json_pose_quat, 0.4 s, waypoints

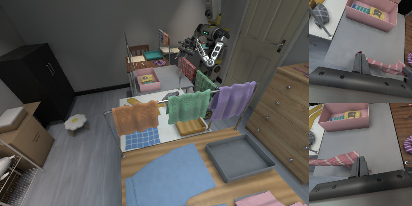R 399 -80 993, 66 13 -74, 20 -98 0, 2. L 392 116 1022, 60 0 -80, 7 -100 6, 1. Base. Camera 981 1453 1583, -12 -76 -64, -98 21 -6
{"right": {"position": [0.399, -0.080, 0.993], "rotation": [0.034, -0.929, -0.092, -0.357], "gripper": 0.002}, "left": {"position": [0.392, 0.116, 1.022], "rotation": [0.016, 0.947, 0.043, 0.317], "gripper": 0.001}, "base": [0.000, 0.000, 0.000]}

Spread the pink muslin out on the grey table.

{"right": {"position": [0.400, -0.104, 0.987], "rotation": [0.031, -0.930, -0.086, -0.357], "gripper": 0.003}, "left": {"position": [0.393, 0.094, 1.009], "rotation": [0.047, 0.939, 0.135, 0.313], "gripper": 0.000}}
